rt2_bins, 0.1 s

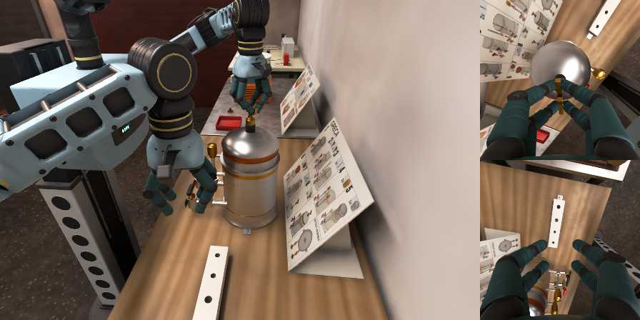R 360 -315 330, 0 0 -100, -99 -16 0, 36, tips 19 -26 131, 19 26 131, -19 26 131, -19 -26 131. L 452 16 370, 0 1 -100, -88 -47 -1, 1, tips 19 6 129, 19 -11 130, -19 -6 130, -19 11 130. Base. Camera 492 -646 634, -9 83 -55, 100 10 -2

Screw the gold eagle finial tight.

0 128 128 128 128 128 128 173 128 128 128 128 128 128 128 128 128 128 128 128 128 128 128 128 129 85 255 128 128 128 128 128 128 128 128 128 128 128 128 128 128 128
